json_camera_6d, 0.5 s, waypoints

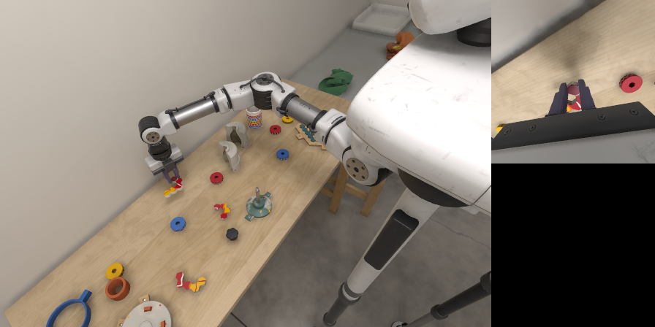R -259 49 958, 9 66 74, 80 -49 35, 21. Base. Camera 1662, -9 -65 -75
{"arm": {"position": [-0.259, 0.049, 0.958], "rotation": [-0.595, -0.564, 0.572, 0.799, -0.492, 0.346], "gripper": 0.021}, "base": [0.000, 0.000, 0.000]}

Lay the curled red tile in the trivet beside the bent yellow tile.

{"arm": {"position": [-0.161, -0.047, 0.933], "rotation": [-0.883, -0.296, 0.364, 0.462, -0.688, 0.560], "gripper": 0.012}, "base": [-0.001, 0.000, 0.000]}
